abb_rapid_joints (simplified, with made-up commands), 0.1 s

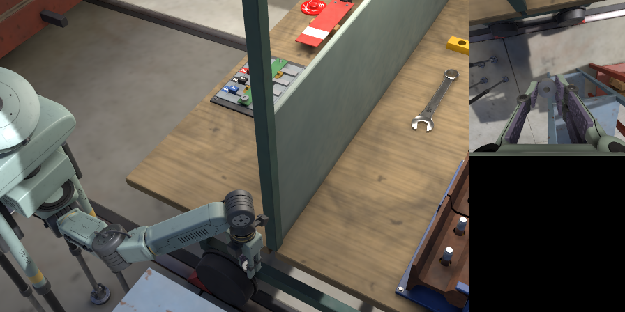R joints 17 113 -81 51 -77 111 -42, 833 118 233, 0 0 -100, 99 -16 0, 29. Torso joints 601. Base. Camera 1346 -499 1507, -44 53 -73, 83 55 -10
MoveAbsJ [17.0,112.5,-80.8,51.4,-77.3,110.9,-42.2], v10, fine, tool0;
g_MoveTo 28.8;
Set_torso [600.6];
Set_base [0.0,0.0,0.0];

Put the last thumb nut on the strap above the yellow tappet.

MoveAbsJ [16.9,112.6,-80.8,51.4,-77.3,111.0,-42.1], v300, fine, tool0;
g_MoveTo 0.3;
Set_base [-48.6,18.6,-3.3];
